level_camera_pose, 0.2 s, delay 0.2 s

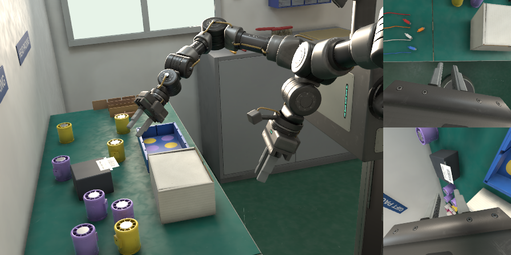R -224 537 1297, -57 54 -62, 53 82 23, 34. L 132 506 898, -42 91 0, -2 0 100, 22. Base. Camera 697, -3 39 92, 100 7 0
R444634574443554438553582523034 L533626474458591500498500600022 B500500500

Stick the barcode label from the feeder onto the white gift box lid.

R436634581441538429539591517034 L533626475
